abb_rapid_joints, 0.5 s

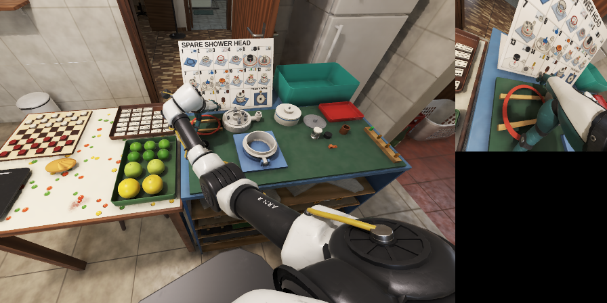R joints 51 -5 54 -34 -77 53, 673 -264 42, 2 -2 -100, 65 -76 3, 96, tips 15 -33 110, 21 126 111, 4 127 112, -13 127 108, -29 120 89. Torso joints 322. Base. Camera 88 -41 579, 55 -33 -76, -48 -87 2
MoveAbsJ [50.8,-5.1,53.7,-34.3,-77.3,52.9], vmax, fine, tool0;
g_MoveTo 96.0;
Set_thumb [14.8,-33.3,109.7];
Set_index [21.0,125.9,110.8];
Set_middle [4.2,126.5,112.1];
Set_ring [-12.9,127.0,108.2];
Set_little [-29.3,120.0,89.4];
Set_torso [322.5];
Set_base [0.0,0.0,0.0];

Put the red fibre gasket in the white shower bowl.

MoveAbsJ [49.7,-5.0,52.4,-35.0,-75.1,54.7], vmax, fine, tool0;
Set_index [21.0,126.2,111.0];
Set_middle [4.3,126.5,112.1];
Set_ring [-12.8,127.1,108.2];
Set_little [-30.0,122.3,86.4];
